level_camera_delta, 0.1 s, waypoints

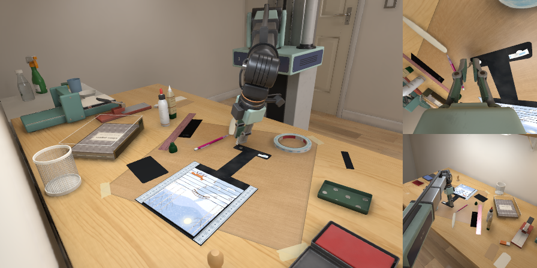R 101 347 679, -15 93 34, 37 37 -85, 13. Camera 382, -2 44 90, 100 5 0

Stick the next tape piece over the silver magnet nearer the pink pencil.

R499499499477514491500
